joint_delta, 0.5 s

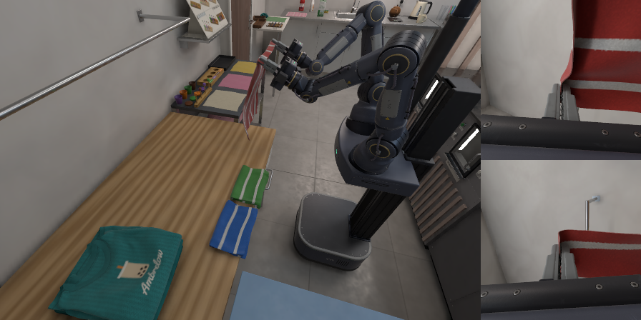R joints -18 22 6 117 12 -74 -123, 569 -110 1341, 91 0 42, 42 0 -91, 2. L joints -24 20 -6 118 10 -72 63, 569 128 1341, 90 0 43, 43 0 -90, 2. Torso joints 579. Base. Camera 401 979 1650, 20 -69 -69, -96 -29 0

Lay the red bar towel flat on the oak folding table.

R500499500500500500500498 L500499500501501501499498 B468490501
